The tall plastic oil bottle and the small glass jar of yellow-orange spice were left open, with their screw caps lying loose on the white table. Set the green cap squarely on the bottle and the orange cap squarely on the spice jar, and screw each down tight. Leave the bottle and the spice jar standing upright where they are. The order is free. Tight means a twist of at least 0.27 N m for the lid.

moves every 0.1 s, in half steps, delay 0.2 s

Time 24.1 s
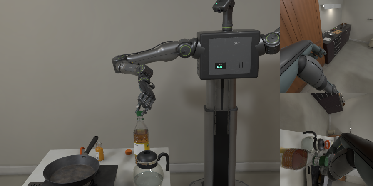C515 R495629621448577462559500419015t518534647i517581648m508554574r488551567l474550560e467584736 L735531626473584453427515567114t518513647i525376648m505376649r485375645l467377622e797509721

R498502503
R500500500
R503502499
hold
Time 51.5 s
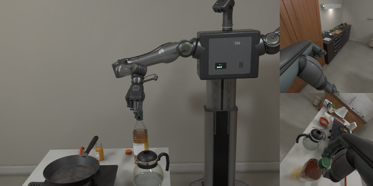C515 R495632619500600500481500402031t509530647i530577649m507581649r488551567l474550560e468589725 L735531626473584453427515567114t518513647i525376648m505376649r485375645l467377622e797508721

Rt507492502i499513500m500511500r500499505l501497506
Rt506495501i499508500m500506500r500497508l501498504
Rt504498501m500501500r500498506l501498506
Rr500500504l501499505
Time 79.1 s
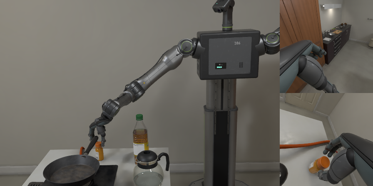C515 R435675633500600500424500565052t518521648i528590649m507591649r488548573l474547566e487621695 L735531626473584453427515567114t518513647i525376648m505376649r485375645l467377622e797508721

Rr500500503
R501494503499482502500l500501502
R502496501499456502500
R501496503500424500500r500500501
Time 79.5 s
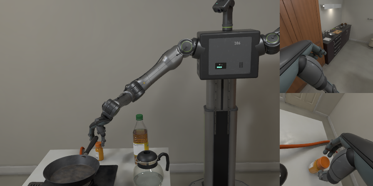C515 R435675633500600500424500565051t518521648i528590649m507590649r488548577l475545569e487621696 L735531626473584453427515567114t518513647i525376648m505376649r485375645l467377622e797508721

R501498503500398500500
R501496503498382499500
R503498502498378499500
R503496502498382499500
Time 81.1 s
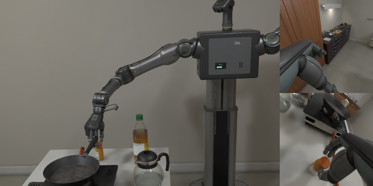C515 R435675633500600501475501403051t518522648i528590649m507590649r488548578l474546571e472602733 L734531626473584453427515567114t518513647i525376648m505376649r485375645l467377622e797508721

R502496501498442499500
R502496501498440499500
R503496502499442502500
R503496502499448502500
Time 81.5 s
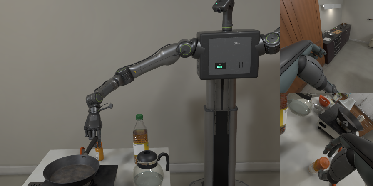C515 R435675633500600500510500400051t518522648i528590649m507590649r488548578l474546571e472603726 L734531626473584453427515567114t518513647i525376648m505376649r485375645l467377622e797508721

R503496502500466500500
hold
R501498503
R501498503
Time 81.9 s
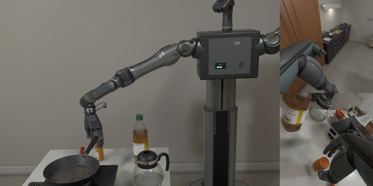C515 R435674633500600499537499407051t518522648i528590649m507590649r488548578l474546571e473604719 L734531626473584453427515567114t518513647i525376648m505376649r485375645l467377622e797508721

hold
R503496502t500502500i500498500m500497500
R502496504t500505500i500495500m500495500
Rm500495500
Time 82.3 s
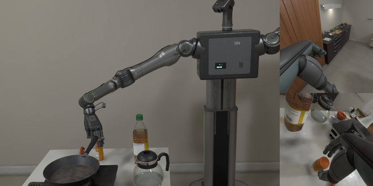C515 R435674633501600500538500407049t518522648i528589649m507589649r488548578l474546571e473604719 L734531626473584453427515567114t518513647i525376648m505376649r485375645l467377622e797508721

Rt500504500i500495500m500495500
R502496504t500504500i500495500m500495500
Ri500495500m500495500
Rt500504500i500495500m500495500
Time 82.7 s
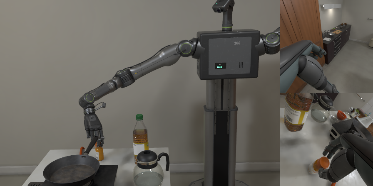C515 R435674633500600500537500407039t518527648i528584649m507583649r488548578l474546571e473604719 L734531626473584453427515567114t518513647i525376648m505376649r485375645l467377622e797508721

Rt500504500i500495500m500498500
Rt500501500i500499500
Rt501515496i499494498m500493497r500500498l500500499
Rt502527492i498488496m500486495r500500496l501500497
Rt503534488i498483495m500483493
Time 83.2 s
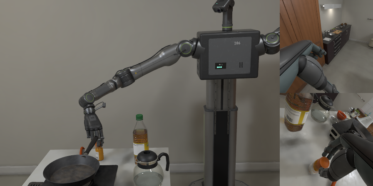C515 R435674633500600500537500407033t518529648i528580649m507580649r488548578l474546571e473604719 L734531626473584453427515567114t518513647i525376648m505376649r485375645l467377622e797508721

Rr500500496l501501497
Rt503533489i498482495m499483493r500500497l501501497
Rr500500497l501501497
Rr500501497l500501497
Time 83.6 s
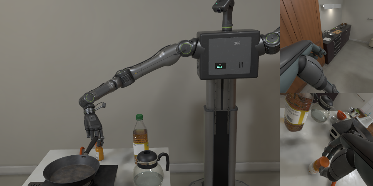C515 R435674633500600500537500407030t519531647i529580649m508579649r488548574l475547567e473604719 L734531626473584453427515567114t518513647i525376648m505376649r485375645l467377622e797508721

hold
Rr500501497l500500497
R502500501
R503510502r499501497l500501498
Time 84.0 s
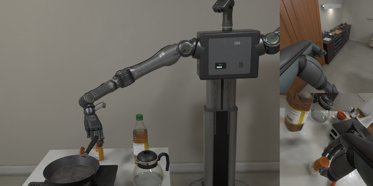C515 R435674633500600500537500407030t519531648i529579649m507579649r489549570l475548563e473604719 L734531626473584453427515567114t518513647i525376648m505376649r485375645l467377622e797508721

R503518502
R503524502
R503528502500506500500m500484494r500502499l500501499
R501526503502522501500
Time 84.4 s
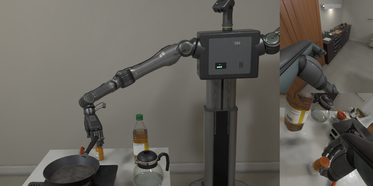C515 R435675633500600500537499407030t518531648i529578649m506578648r488550567l474549561e473605718 L735531627473584453427515567114t518513647i525376648m505376649r485375645l467377622e797508721

R501526503502540501500
R499526504500554500500
R499524504498560499500
R499524504499560497500
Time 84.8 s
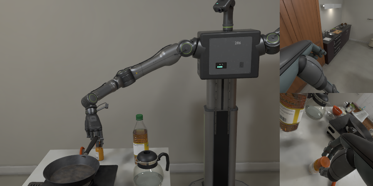C515 R435675633499600500518500402029t518531648i529578649m507578648r488551567l474550560e473605724 L736531627473584453427514567114t518513647i525376648m505376649r485375645l467377622e797508721

R499524504501558498500
R501524503501556498500
R501524503500554500500
R502524504500554500500
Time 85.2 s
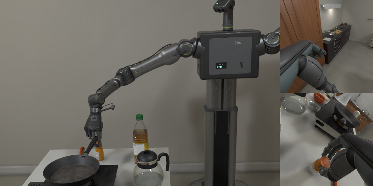C515 R435675633500600500483500401029t518531648i529578649m507578648r488551567l474550560e473604732 L736531627473584453427514567114t518513647i525376648m505376649r485375645l467377622e797508721

R501524503500554500500
R499526504500556500500
R499528504500552500500
R499532504501550498500
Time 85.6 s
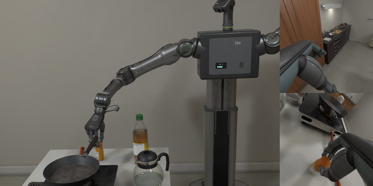C515 R435676633500600500452500412029t517530648i529577649m507578648r488551567l474550560e473605735 L736531627473584453427514567114t518513647i525376648m505376649r485375645l467377622e796508721

R499536504501548498500
R499538504501548498500
R499536504501552498500
R499536504501558498500
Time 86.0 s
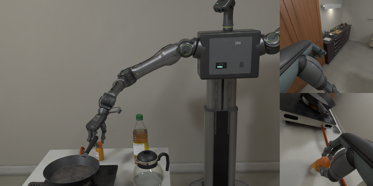C515 R435676633499600500429499430029t517530648i529577649m507578648r488551567l474550560e475609733 L736531627473584453427514567114t518513647i525376648m505376649r485375645l467377622e797508721

R498536503501560498500
R499534504501562498500
R499534504501562498500
R499534504502562497500
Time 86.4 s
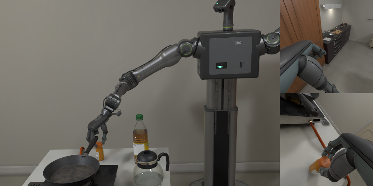C515 R435676633499600499409499458029t516530648i529577649m506578647r488551567l474550560e478614728 L736531627473584453427514567114t518513647i525376648m505376649r485375645l467377622e797508721

R499534504502562497500
R499534504502562497500
R499534504502562497500
R501534506502558497500
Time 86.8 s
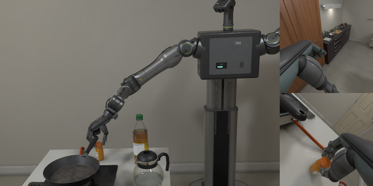C515 R435676633499600499400499494029t515530647i529577648m507578648r488551567l474550560e481620719 L736531627473584453427514567114t518513647i525376648m505376649r485375645l467377622e796508722

R500534507502540497500
hold
hold
hold
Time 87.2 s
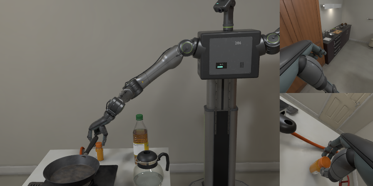C515 R435676633499600499402499519029t514530647i529577648m507578648r488551567l474550560e484622711 L736531627473584453427514567114t518513647i525376648m505376649r485375645l467377622e796508722

R500524507502496497500
R500516507502490497500
R500506507501486498500
R500498507501484498500
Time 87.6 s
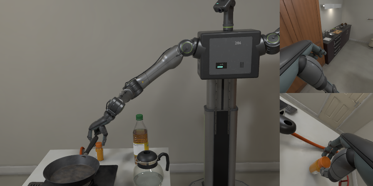C515 R435676633499600500401499517029t515530647i529577649m507578648r488551567l474550560e483622712 L736531627473584453427514567114t518513647i525376648m505376649r485375645l467377622e796508722

R501496506499482497500
R502496504499478497500
R502496504498464499500t503534488i497485495
R502496504500448500500
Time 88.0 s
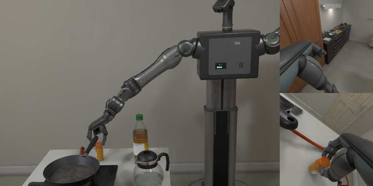C515 R435676633500600500400500506029t518530648i529577649m507578648r488551567l474550560e481620716 L734531626473584453427515567114t518513647i525376648m505376649r485375645l467377622e796508721

R502496504500436500500
R501496503497436501500
R502496501497456501500t501533488
R502496501497478501500
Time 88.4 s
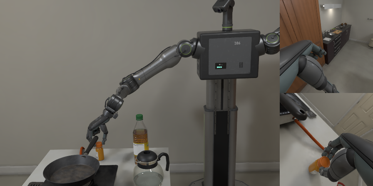C515 R435675633500600501404500472029t518531648i529578649m507578648r488551567l474550560e478615726 L735531626473584453427515567114t518513647i525376648m505376649r485375645l467377622e797508721

hold
hold
hold
Rt502525492i498488496m500487495
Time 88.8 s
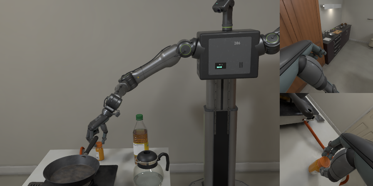C515 R435675633500600500407500463029t516531647i529578649m507578649r488551567l474550560e477613728 L735531626473584453427515567114t518513647i525376648m505376649r485375645l467377622e797508721

Rt500509498i499496499m500496499
Rt500499500i500501500m500501500
hold
Ri500501500m500501500
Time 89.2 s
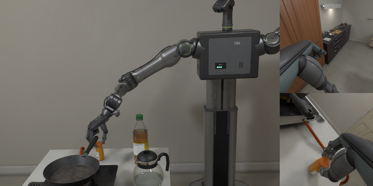C515 R435675633500600500407500463034t516528648i530579649m506580649r488551567l474550560e477613728 L735531626473584453427515567114t518513647i525376648m505376649r485375645l467377622e797508721

Rt500500499i500501500
Rt500498500i500503500m500503500
Rt501494500i499508500m500507500r500498503l501498502
Rt501492501i499510500m501510500r500497504l500499504
Rt501495500i499507500m501507500r500498507l501498507
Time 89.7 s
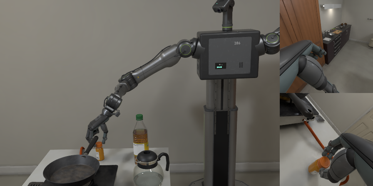C515 R435675633500600500407500463039t516526647i529583649m506583649r488551567l474549561e477613728 L735531626473584453427515567114t518513647i525376648m505376649r485375645l467377622e797508721

Rm501503500r500499505
Rl500500504
R501494503t501501500r500500502l500500502
R503474502498500499500r500500502l500500502
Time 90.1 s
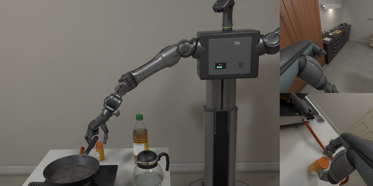C515 R435675633500600500407500463051t517521648i528590649m508590649r488548574l474547568e477613728 L735531626473584453427515567114t518513647i525376648m505376649r485375645l467377622e797508721

R506450502497500498500r500500502
R510424500487500494500r500500502l501500501
R517412500480500491500r500500502l501499501
R524408497470500487500r500500502
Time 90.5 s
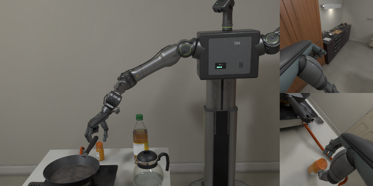C515 R435668633501600497407500463050t518522648i528590649m508590649r488548576l474547570e474607730 L734531626473584453427515567114t518513647i525376648m505376649r485375645l467377622e797508721

R529412496464500485500l500499501
R532422495461500483500
R532432495461498483500
R531444494462498484500
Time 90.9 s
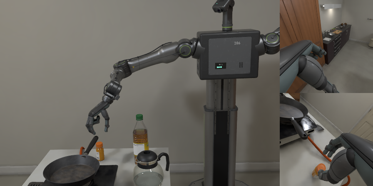C515 R440653631508597477407499463050t518522648i528590649m508590649r488548578l474546571e468588739 L734531626473584453427515567114t518513647i525376648m505376649r485375645l467377622e797508721

R528454495465500484500
R525462495468500486500
R522470496473500489500
R518476498480500491500
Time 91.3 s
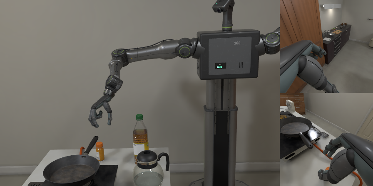C515 R445644628517589457407500463050t518522648i528590649m508590649r488548578l474546571e466571744 L735531626473584453427515567114t518513647i525376648m505376649r485375645l467377622e797508721

R516482498483500493500
R512486501489500495500
R506492502
hold
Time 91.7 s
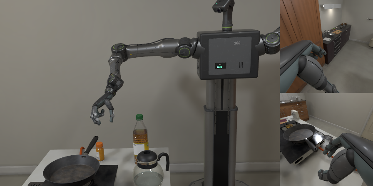C515 R448641627521582447407500463050t518522648i528590649m508590649r488548578l474546571e466566745 L735531626473584453427515567114t518513647i525376648m505376649r485375645l467377622e796508721

hold
hold
hold
hold
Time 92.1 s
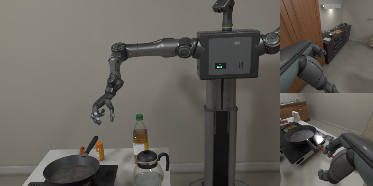C515 R448640627521582447407500463050t518522648i528590649m508590649r488548578l474546571e466565745 L735531626473584453427515567114t518513647i525376648m505376649r485375645l467377622e797508721

hold
hold
hold
hold
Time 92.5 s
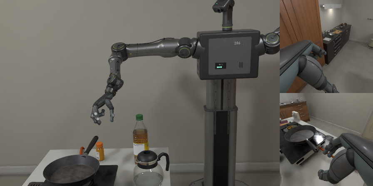C515 R448640627521582447407500463050t518522648i528590649m508590649r488548578l474546571e466565745 L735531626473584453427515567114t518513647i525376648m505376649r485375645l467377622e797508721

done
